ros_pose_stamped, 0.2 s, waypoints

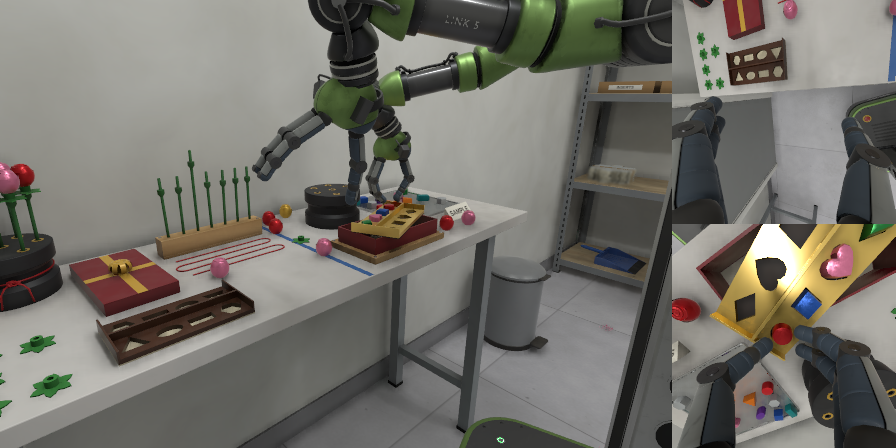R 463 -71 89, 2 4 -100, 65 76 5, 24, tips 0 -21 145, 12 20 146, -12 20 147. L 391 352 210, 38 23 -90, -41 -83 -38, 126, tips 0 75 145, 12 -74 147, -12 -74 147. Base. Camera 63 819 334, 50 -81 -31, -85 -52 -1
right_pose: {position: {x: 0.4628, y: -0.0709, z: 0.0894}, orientation: {x: 0.348, y: 0.937, z: 0.024, w: 0.002}}
right_gripper: {position: 0.0236}
right_thumb: {thumb_x: 0.0000, thumb_y: -0.0210, thumb_z: 0.1451}
right_index: {index_x: 0.0115, index_y: 0.0195, index_z: 0.1464}
right_middle: {middle_x: -0.0115, middle_y: 0.0199, middle_z: 0.1469}
left_pose: {position: {x: 0.3908, y: 0.3522, z: 0.2102}, orientation: {x: -0.942, y: 0.246, z: -0.160, w: 0.162}}
left_gripper: {position: 0.1261}
left_thumb: {thumb_x: 0.0000, thumb_y: 0.0752, thumb_z: 0.1454}
left_index: {index_x: 0.0115, index_y: -0.0741, index_z: 0.1465}
left_middle: {middle_x: -0.0115, middle_y: -0.0741, middle_z: 0.1465}
base: {forward: 0.0000, left: 0.0000, turn_left: 0.000}

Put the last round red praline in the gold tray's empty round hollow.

right_pose: {position: {x: 0.4665, y: -0.0790, z: 0.1033}, orientation: {x: 0.432, y: 0.899, z: 0.058, w: 0.028}}
right_gripper: {position: 0.0245}
right_thumb: {thumb_x: 0.0000, thumb_y: -0.0211, thumb_z: 0.1450}
right_index: {index_x: 0.0115, index_y: 0.0205, index_z: 0.1463}
right_middle: {middle_x: -0.0115, middle_y: 0.0211, middle_z: 0.1469}
left_pose: {position: {x: 0.3906, y: 0.3519, z: 0.2104}, orientation: {x: -0.942, y: 0.246, z: -0.161, w: 0.162}}
base: {forward: 0.0000, left: -0.0001, turn_left: 0.000}
